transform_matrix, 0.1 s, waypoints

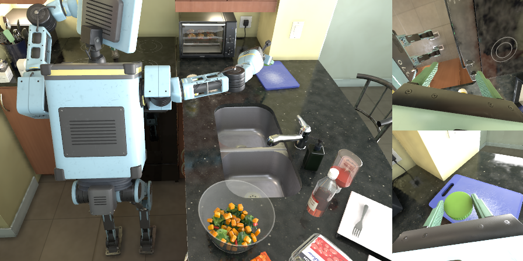R 536 -843 1026, 65 -55 -52, -65 -76 0, 63. L 400 -42 1199, 0 -1 -100, 88 -47 1, 90. Camera -1004 -331 1865, 75 -6 -66, -5 -100 2
right matrix: 0.399 -0.646 0.650 0.536 -0.340 -0.763 -0.550 -0.843 0.852 -0.002 -0.524 1.026; gripper: 0.063
left matrix: 0.466 0.885 0.000 0.400 0.885 -0.466 -0.012 -0.042 -0.011 0.006 -1.000 1.199; gripper: 0.090

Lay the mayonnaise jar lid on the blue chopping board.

right matrix: 0.343 -0.753 0.562 0.549 -0.396 -0.658 -0.640 -0.875 0.852 -0.003 -0.524 1.010; gripper: 0.058
left matrix: 0.466 0.885 -0.001 0.400 0.885 -0.466 -0.012 -0.043 -0.011 0.005 -1.000 1.199
